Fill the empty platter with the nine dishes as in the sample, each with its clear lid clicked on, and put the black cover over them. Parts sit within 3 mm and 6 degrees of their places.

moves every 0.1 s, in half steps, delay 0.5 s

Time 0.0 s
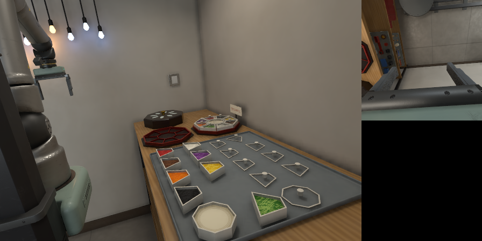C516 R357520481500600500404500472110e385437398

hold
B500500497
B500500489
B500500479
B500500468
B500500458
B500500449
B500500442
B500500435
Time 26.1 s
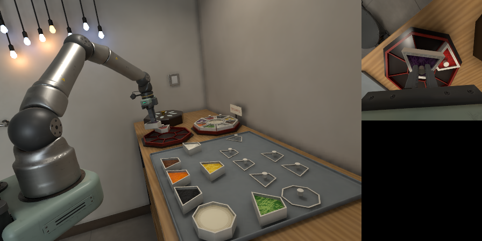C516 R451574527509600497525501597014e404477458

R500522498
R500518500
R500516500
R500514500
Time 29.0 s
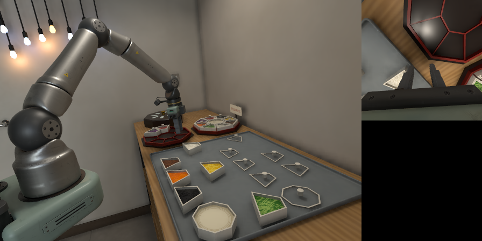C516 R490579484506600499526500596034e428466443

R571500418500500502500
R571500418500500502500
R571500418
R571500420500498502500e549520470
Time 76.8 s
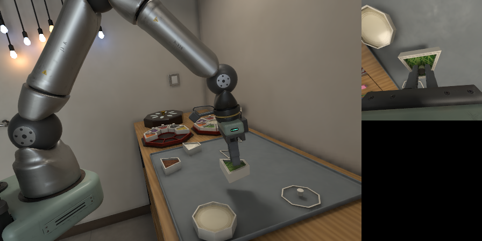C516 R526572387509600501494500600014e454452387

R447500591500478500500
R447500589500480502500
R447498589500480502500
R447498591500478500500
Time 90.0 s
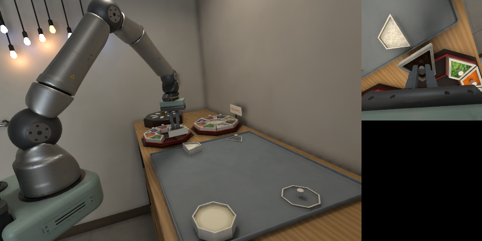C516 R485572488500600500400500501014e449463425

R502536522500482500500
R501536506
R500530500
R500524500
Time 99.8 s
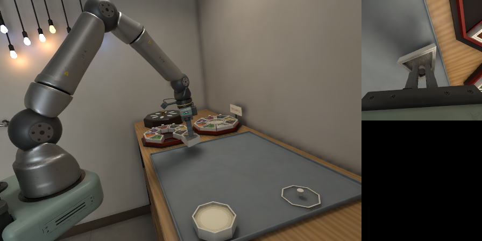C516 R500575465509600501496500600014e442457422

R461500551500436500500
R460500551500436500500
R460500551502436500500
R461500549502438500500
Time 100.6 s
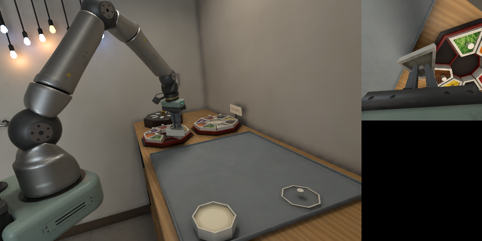C516 R484572486505600508418500557014e443457422

R481528524500470500500
R488532513502484500500
R497532505
R500530500500500500500
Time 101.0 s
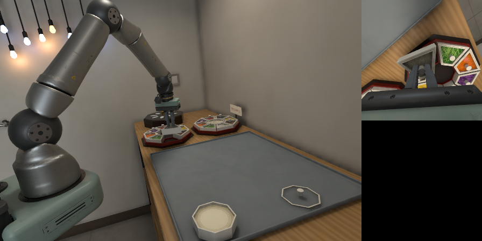C516 R477573496501600509402499518014e446460425

R500528500
R500520500
R500518498
R500516500
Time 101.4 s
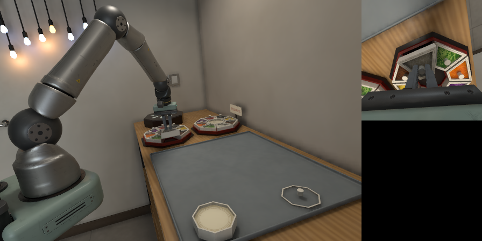C516 R474580499500600510400499504014e448464428

R500514500
hold
hold
R500502500500500500520
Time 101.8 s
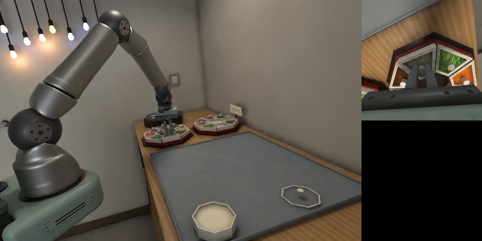C516 R474585499500600509400499504014e450467430

R500498500
R500488500
R504474497
R511468485498506500500
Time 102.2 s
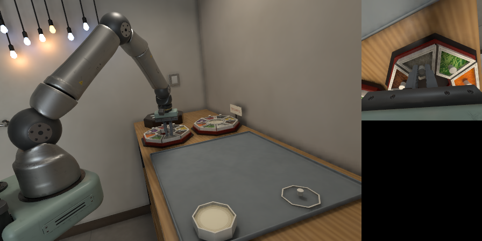C516 R474586499500600509400499504014e450468431

R522470469498514502500
R538480447498522502500
R551492430498530502500
R557498421498534502500
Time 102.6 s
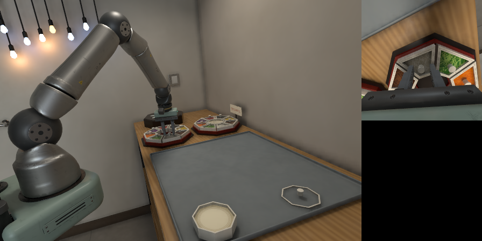C516 R474584499500600509400499504034e449466429

R561500412499538504500
R563500409499540504500
R563500411496540503500
R562500414496538503500
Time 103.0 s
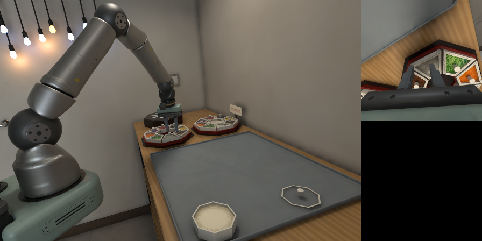C516 R482579488500600508402498520034e450462423

R563500411498538502500
R565500411498538502500
R563500411498538502500
R563502411496538501500
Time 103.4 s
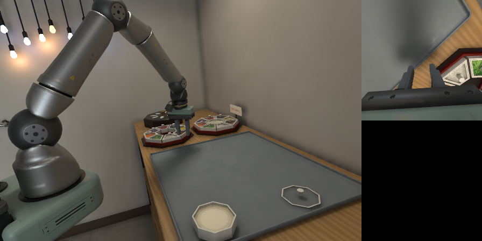C516 R496579469499600507413496549034e453459414

R563500411496540501500
R564500413498540502500
R565500411498538502500
R563502409498538500500
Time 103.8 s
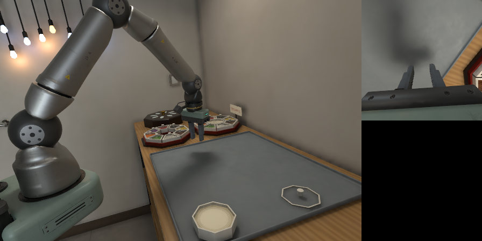C516 R511579449499600506431495572034e457459406

R561500412498538500500
R563500411498538500500e530520467
R566500413498540500500
R563500411498540500500
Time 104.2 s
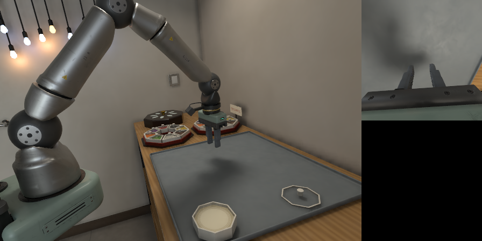C516 R523579431499600505453496588034e461460401

R563500411498538500500
R563500411498538500500
R563500411498538500500
R564502413498538500500
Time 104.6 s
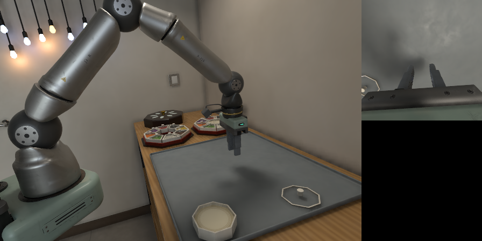C516 R537579412500600503481497598034e467464395

R562504414498538498500
R556510423498534498500
R546518435498528500500
R530526459498518500500
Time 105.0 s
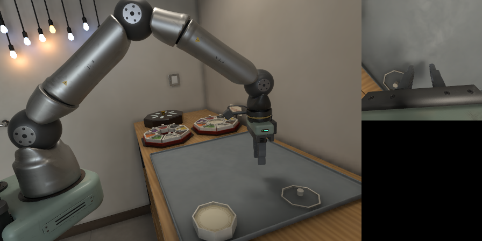C516 R553579389500600502515498599034e476473387

R516526478500510498500
R505516493500504498500
R502506498
hold
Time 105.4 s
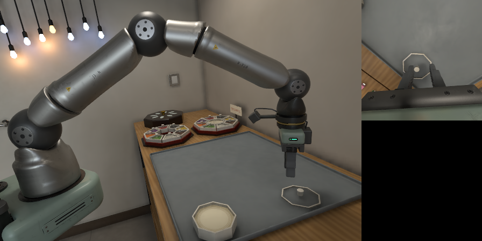C516 R566581372499600501540500592034e484485381

hold
R500514500
R500530500
R500536500
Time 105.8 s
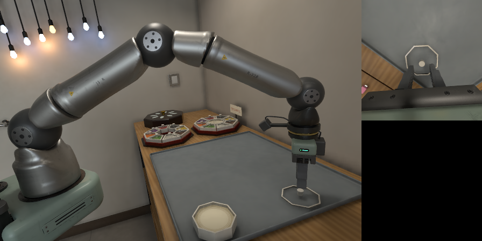C516 R568585370500600500544500590034e486489380

R500532500
R500524500
R500512500
R500504500
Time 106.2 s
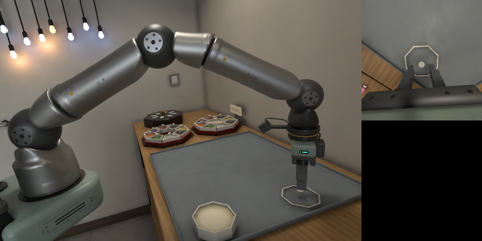C516 R568588370500600500544500590034e487491380

hold
R500500500500500500466
hold
hold
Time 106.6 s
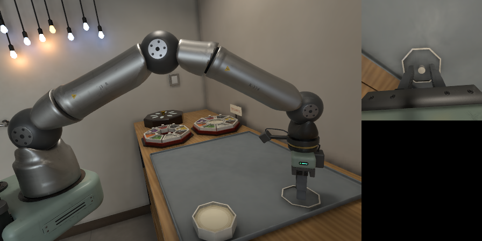C516 R568594370500600500544500590034e488493380

hold
R500494500
R500484500
R498470498
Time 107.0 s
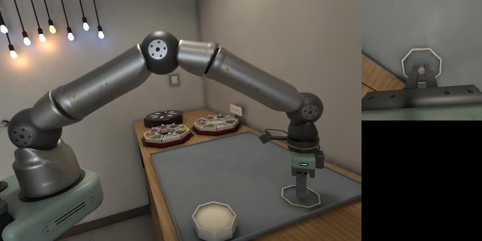C516 R568594370500600500544500590014e488493380

R493458497
R478452494
R457454488
R435466483
R417484476
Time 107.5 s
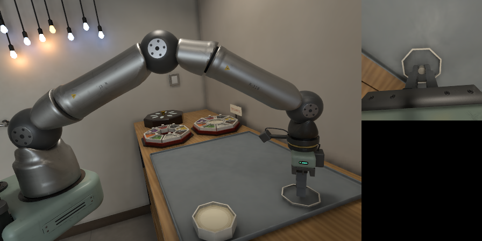C516 R568591370500600500544500590014e487491380

R407496474
R405500473
R405500475
R407500474
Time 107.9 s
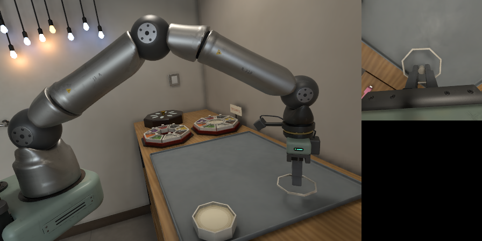C516 R561581368501600500544500590014e480478380

R407500474
R407500474
R413500475
R426500478
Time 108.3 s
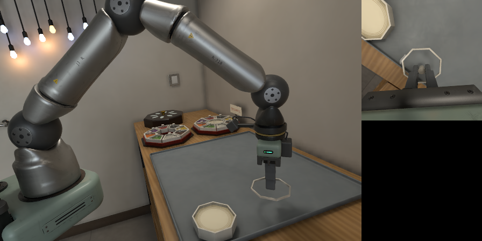C516 R541580362501600500544500590014e469465377

R443500483
R459500488
R476498495
R491500498
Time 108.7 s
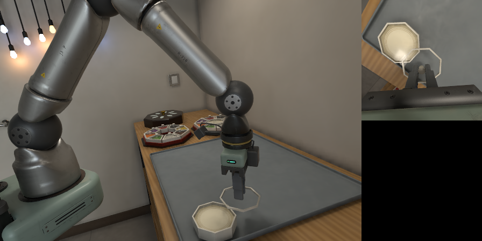C516 R520581356501600500544500590014e459455374

hold
hold
hold
R500516498
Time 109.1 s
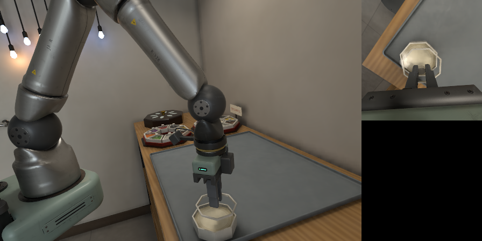C516 R508580353500600500544500590014e454452373

R500534498
R500534498
R500524500
R500524500
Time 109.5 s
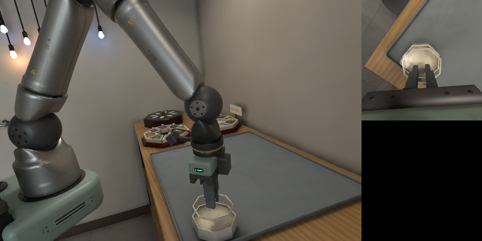C516 R508580352500600500544500590014e454452373

R500526500
R500524500
R500520500
R500510500
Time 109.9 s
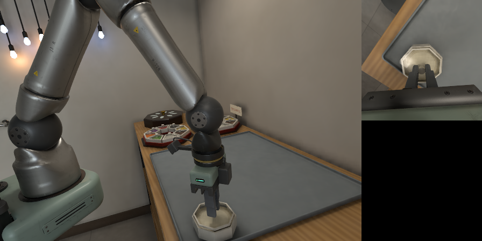C516 R508587352500600500544500590014e458455372

R500498500
R500484500
R500474500
R500480500
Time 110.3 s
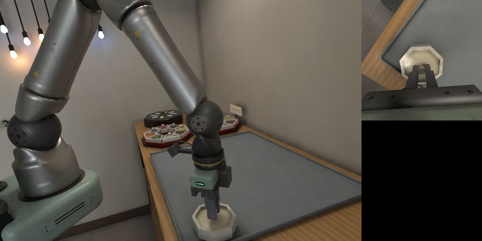C516 R508588352500600500544500590014e459456371

hold
R500498500
hold
R500496500
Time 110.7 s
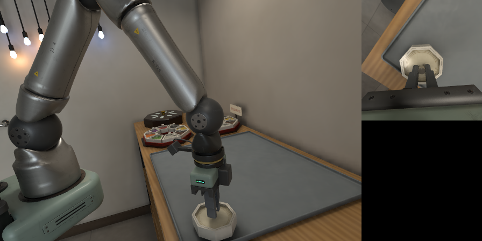C516 R508586352500600500544500590014e458455372

R500482500e487492497
R500466502e476484501
R498454511e468478511
R495452526e465476517
R488464549e464478526
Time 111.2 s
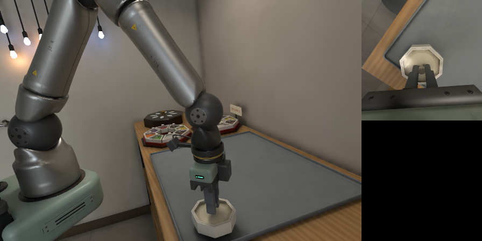C516 R508584352500600500544500590014e456454372

R481480575e468480533
R479490594e473484538
R476496603e477488539
R475500605e479492539
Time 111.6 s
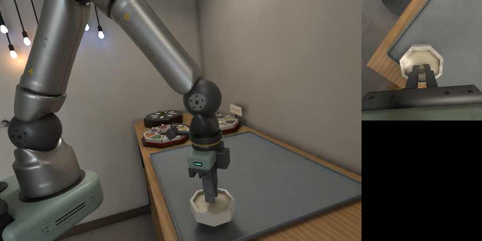C516 R507575355500600500544500590014e450449374

R475500605500500500500e479494539
R477500605e483496536
R477500605
R474500603
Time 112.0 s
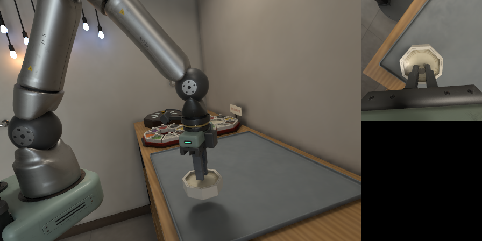C516 R503572374500600500544500590014e443445382

R475498605
R477498605
R477500605
R477500605
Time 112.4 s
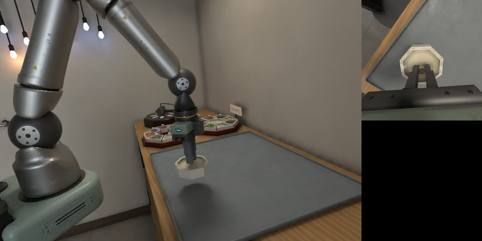C516 R497572398500600500544500590014e439444391

R477498605
R475500605
R475500605
R477500605
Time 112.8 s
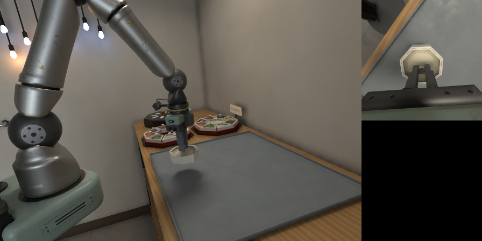C516 R491572421500600500544500590014e436445400

R477498605
R476500603
R475500605
R475500605
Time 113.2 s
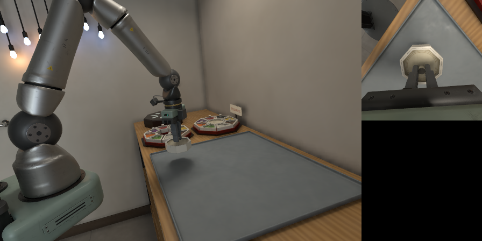C516 R487572442500600500544500590014e435446407

R477498605
R477498605
R475500605
R475500605
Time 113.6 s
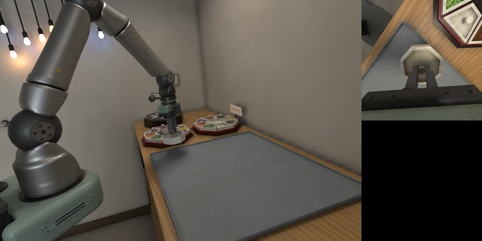C516 R480572468500600500544500590014e434452421

R477500605
R479502598
R479506588
R484518569
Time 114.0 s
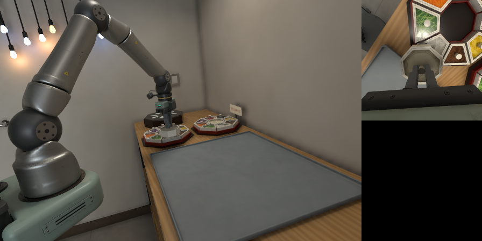C516 R475572492500600499544500590014e432459433

R489530547
R495534524e510528518
R499534506
R502530500
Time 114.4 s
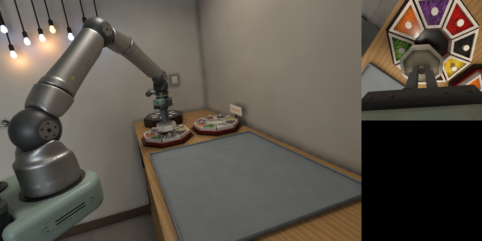C516 R470573513500600499544501590014e431469445

R500526500
R500520500
R500516500
R500514500
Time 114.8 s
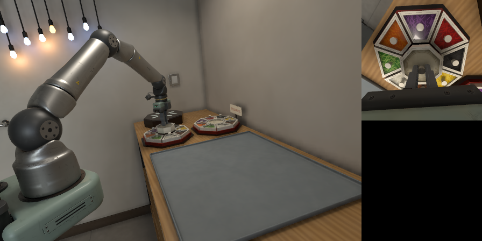C516 R468579520500600500544500590014e432475450

R500514498
hold
R500502500
hold
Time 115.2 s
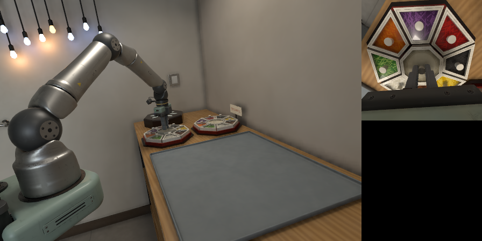C516 R468584520500600500544500590014e433478451

hold
R500502500500500500520
R500498500
R500486500
R500472502500500500520
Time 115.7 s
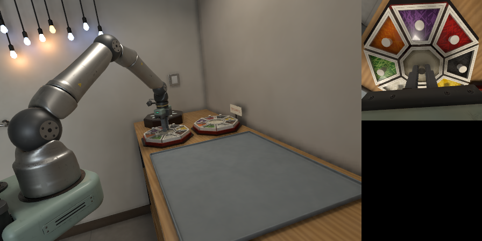C516 R468587520500600500544500590014e433479452

R498462509504504499500
R496456521508510498500
R495454546516520499500
R494460571524528499500
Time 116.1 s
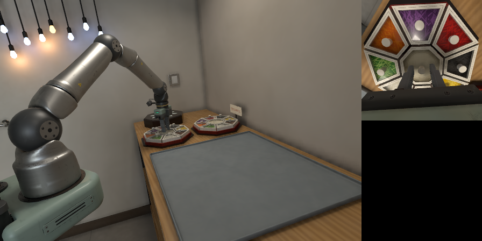C516 R468585520500600500544500590034e433478452

R492470589533538499500
R491482604539544502500
R488492611542544508500
R490496610543544510500
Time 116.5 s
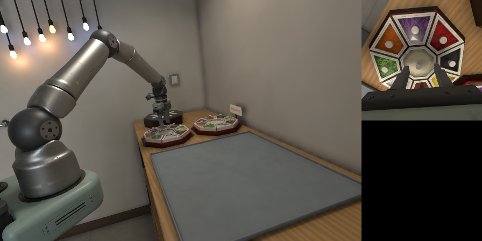C516 R467576525501600507552493585054e431475450

R488496611546544513500
R489496613546542517500
R490494612547540519500
R488494611547538521500
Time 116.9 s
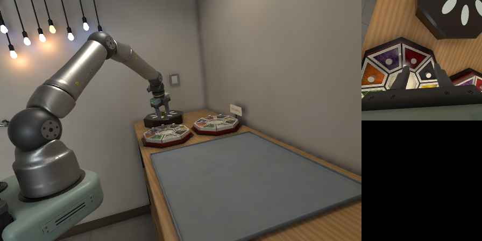C516 R465572547505594533575475561054e428478453

R488494609546534525500
R489494604544532528500
R491494594542526526500
R492494579537520523500
